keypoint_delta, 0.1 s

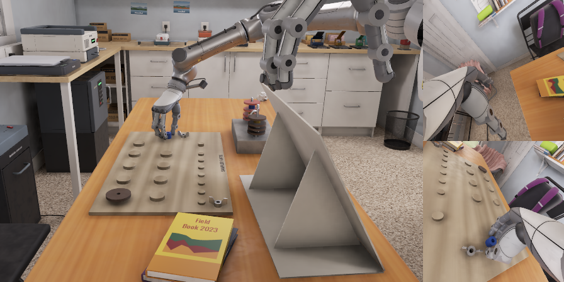R -140 427 1252, 0 100 0, -62 0 -78, 28, tips 15 28 134, 26 73 135, 7 73 135, -11 44 71. L 119 65 392, 0 100 0, 96 0 28, 104, tips 9 10 133, 25 -112 135, 6 -113 135, -11 -113 131. Base. Camera 453, 1 34 94, 100 -2 0

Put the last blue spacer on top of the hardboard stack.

R500500500496500495504499505t500503500i500496500m500496500r501500500 L500500500 B500500500
